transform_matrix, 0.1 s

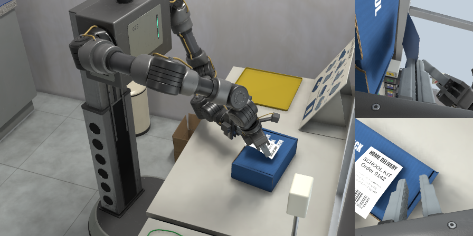R 676 -100 165, 31 31 -90, 71 -70 0, 18. L 579 -9 129, 94 -34 -5, 5 -1 100, 0. Base. Camera 1109 -1316 1252, -44 67 -59, 85 52 -4
right matrix: 0.629 0.714 0.309 0.676 0.641 -0.701 0.313 -0.100 0.440 0.001 -0.898 0.165; gripper: 0.018
left matrix: 0.337 0.045 0.941 0.579 0.942 -0.013 -0.336 -0.009 -0.003 0.999 -0.047 0.129; gripper: 0.000
base: 0.000 0.000 0.000

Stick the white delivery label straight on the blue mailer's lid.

right matrix: 0.629 0.714 0.309 0.676 0.641 -0.700 0.314 -0.100 0.440 0.001 -0.898 0.165
left matrix: 0.339 0.051 0.939 0.581 0.941 -0.013 -0.338 -0.010 -0.005 0.999 -0.053 0.128
